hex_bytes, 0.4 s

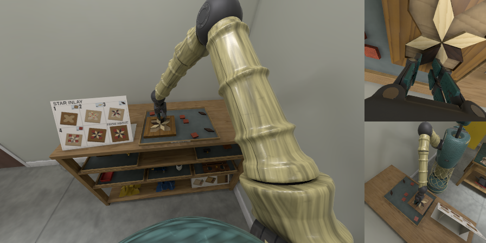R -153 547 749, -4 92 38, -99 0 -11, 28. Camera 611, 0 62 78, 100 0 0

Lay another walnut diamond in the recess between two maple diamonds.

82780682A800800800FF4
